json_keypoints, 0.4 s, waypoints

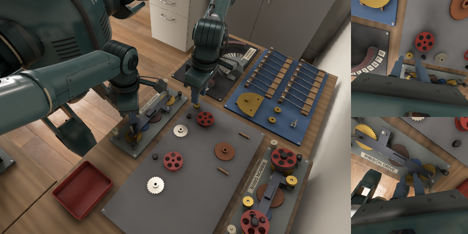R 304 -47 37, 0 0 -100, 67 -74 0, 20. L 427 112 57, -1 0 -100, 0 -100 0, 32. Base. Camera 604 -290 550, -31 49 -81, 82 57 2
{"right": {"points": [303.6, -47.2, 157.2, 290.5, -32.6, 37.2, 317.1, -62.0, 37.3]}, "left": {"points": [427.3, 111.6, 177.1, 426.5, 85.9, 57.0, 426.7, 137.9, 57.2]}, "base": [0.0, 0.0, 0.000]}

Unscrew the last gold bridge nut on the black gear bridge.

{"right": {"points": [303.9, -47.2, 156.2, 278.1, -36.6, 36.3, 328.0, -58.8, 36.1]}, "left": {"points": [427.3, 111.4, 177.2, 426.5, 85.8, 57.1, 426.7, 137.8, 57.3]}, "base": [-0.1, 0.1, 0.000]}
